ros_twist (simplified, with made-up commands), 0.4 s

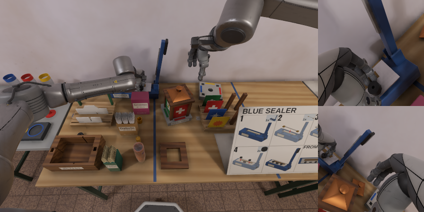R 583 -114 324, 0 0 -100, 98 19 0, 64, tips 12 11 134, 26 91 135, 7 91 136, -11 43 71. L 736 133 84, -1 0 -100, -98 19 1, 32, tips 15 -27 134, 26 -75 135, 7 -75 135, -11 -43 70. Base. Head 2 50. Camera 133 4 654, 63 3 -77, 4 -100 0

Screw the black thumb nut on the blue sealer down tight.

right_twist: {linear: {x: 0.000, y: -0.001, z: 0.000}, angular: {x: 0.00, y: 0.00, z: 0.00}}
right_gripper: {position: 0.064}
right_thumb: {thumb_x: 0.000, thumb_y: 0.000, thumb_z: 0.000}
right_index: {index_x: 0.000, index_y: 0.000, index_z: 0.000}
right_middle: {middle_x: 0.000, middle_y: 0.000, middle_z: 0.000}
right_ring: {ring_x: 0.000, ring_y: 0.000, ring_z: 0.000}
left_twist: {linear: {x: 0.002, y: -0.003, z: 0.001}, angular: {x: -0.01, y: 0.00, z: 1.75}}
left_gripper: {position: 0.030}
left_thumb: {thumb_x: 0.002, thumb_y: -0.005, thumb_z: 0.000}
left_index: {index_x: 0.000, index_y: 0.004, index_z: 0.000}
left_middle: {middle_x: 0.000, middle_y: 0.004, middle_z: 0.000}
left_ring: {ring_x: 0.000, ring_y: 0.001, ring_z: 0.002}
cmd_vel: {linear: {x: 0.000, y: 0.000}, angular: {z: 0.000}}
head: {pan: 0.00, tilt: 0.00}
